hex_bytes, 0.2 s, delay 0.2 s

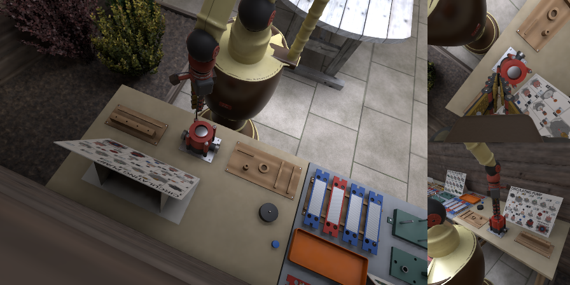R 8 736 481, -1 100 -1, 33 0 -94, 4. Base. Camera 1756, 8 91 42, 100 -8 0

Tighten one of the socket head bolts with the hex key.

7F481B8028057F2D93FFF800800800
